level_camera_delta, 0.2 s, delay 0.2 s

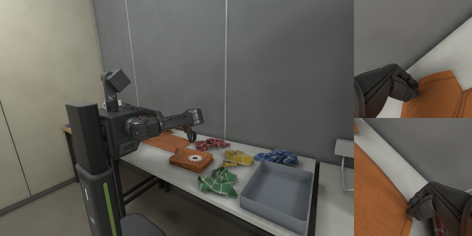R 82 534 1281, 2 100 2, 64 -3 77, 0, tips 13 31 105, 18 43 106, 4 44 105, -11 38 102, -24 40 92. L -123 534 1577, 2 100 2, -58 3 -82, 0, tips 12 -31 105, 19 -43 106, 3 -42 106, -11 -38 102, -23 -40 91. Base. Camera 547, -2 25 97, 100 6 0

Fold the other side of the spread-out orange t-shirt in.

R496503494500500500499t502518493i499490496m500495497r500500500l500500500 L495504494500500500500t502482493i498510496m501506497r500500500 B500500500
